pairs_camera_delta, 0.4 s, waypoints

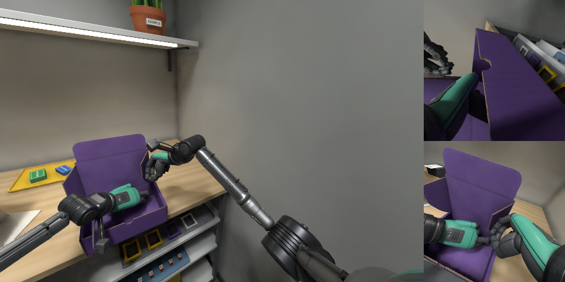R -208 135 547, -42 88 21, -58 -44 68, 0, tips 17 50 115, 22 69 124, 6 57 120, -10 40 63, -21 39 57. L -304 237 583, -40 47 79, -79 27 -56, 96, tips 15 14 122, 24 -103 125, 6 -106 125, -10 -40 66, -21 -39 60. Base. Head -26 17. Camera 491, 6 -91 -41

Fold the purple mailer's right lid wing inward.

R: position x=+64 y=-13 z=+22 rotation rx=+2.8 ry=-1.9 rz=-4.3 grip=+31 thumb thumb_x=-3 thumb_y=-26 thumb_z=+9 index index_x=+2 index_y=+2 index_z=+2 middle middle_x=+0 middle_y=+12 middle_z=+5 ring ring_x=+0 ring_y=+0 ring_z=+2 little little_x=+0 little_y=+0 little_z=+2 | L: position x=-4 y=+9 z=+3 rotation rx=-1.2 ry=-0.3 rz=-0.7 grip=-8 thumb thumb_x=+9 thumb_y=-8 thumb_z=+3 index index_x=+2 index_y=+10 index_z=+2 middle middle_x=+0 middle_y=+1 middle_z=+0 ring ring_x=+0 ring_y=+0 ring_z=+0 little little_x=+1 little_y=+0 little_z=-1 | base forward=+0 left=+0 turn_left=+0.0 | head pan=-0.1 tilt=+0.5
